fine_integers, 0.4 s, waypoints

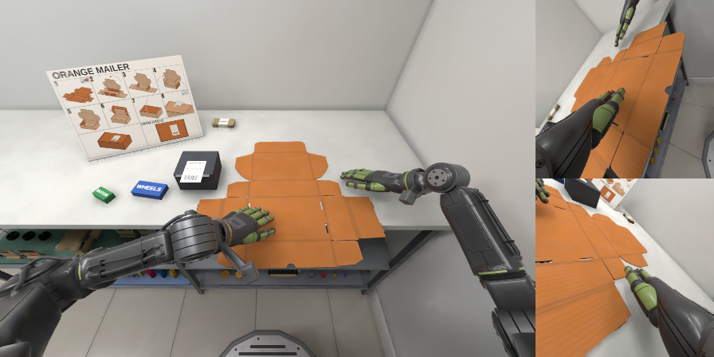R 508 -304 801, 1 11 -99, 82 57 7, 29, tips 55 104 74, 27 143 96, 5 153 102, -18 145 97, -39 122 87. L 348 56 819, 2 6 -100, -81 58 2, 29, tips 55 -104 74, 27 -143 97, 5 -153 102, -18 -145 97, -39 -122 86. Base. Head 0 47. Camera 101 -1 1337, 68 0 -73, 0 -100 0
50761,-30417,80058,-14296,-27445,-1508,2933,5515,10395,7402,2694,14323,9637,481,15334,10209,-1791,14457,9700,-3940,12196,8667,34813,5601,81907,-14118,27599,692,2929,5516,-10379,7416,2705,-14325,9690,459,-15291,10244,-1767,-14520,9746,-3949,-12220,8637,0,0,0,0,8194

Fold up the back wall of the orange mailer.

53665,-32217,78473,-12257,-28987,-3518,2944,5591,10436,7452,2690,14320,9690,499,15336,10212,-1779,14507,9757,-4001,12363,8405,31935,3909,80511,-10167,28186,-453,2915,5519,-10373,7423,2698,-14348,9715,377,-15291,10238,-1769,-14439,9715,-4006,-12371,8395,1,7,1,1,8191
